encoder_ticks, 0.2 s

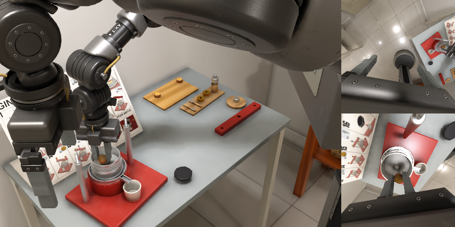R joints 79 6 -115 57 -62 4 62, 594 -125 148, 0 0 -100, -99 12 0, 24. L joints 131 29 -128 95 -72 34 150, 547 283 518, 0 0 -100, 0 -100 0, 110. Torso joints 938. Base. Camera 375 672 909, 2 -79 -61, -100 -1 -2
2948,2112,742,2701,1339,2096,2753,24,3538,2374,596,3130,1233,2432,3756,110,938,0,0,2048

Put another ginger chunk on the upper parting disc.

2940,2108,739,2689,1345,2096,2747,20,3538,2373,596,3131,1233,2432,3756,110,938,0,0,2048
